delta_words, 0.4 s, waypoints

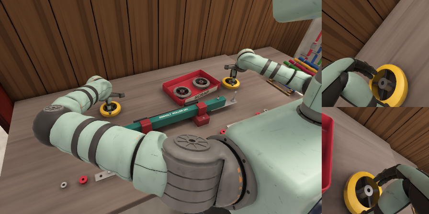R 401 586 872, 0 100 0, 23 0 97, 68, tips 13 -1 104, 18 79 106, 3 80 105. L -236 587 649, 0 100 0, 28 0 -96, 69, tips 12 1 105, 18 -80 105, 4 -80 105. Base. Camera 636, 0 67 74, 100 -1 0

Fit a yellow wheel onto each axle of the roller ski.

R down 28 away 2t500500500m500500500 L right 2 down 26 away 2 tipaway 0 open 1t500501500i500500500m499499500 B500500500
